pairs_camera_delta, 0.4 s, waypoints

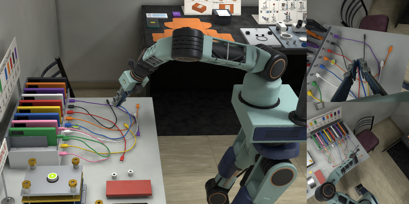R -149 -2 1775, -47 57 68, 75 -15 65, 12. Base. Camera 1041, 4 -85 -53

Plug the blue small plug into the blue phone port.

position x=-43 y=+8 z=-97 rotation rx=-23.6 ry=-10.6 rz=-1.0 grip=-12 | base forward=+0 left=+0 turn_left=+0.0
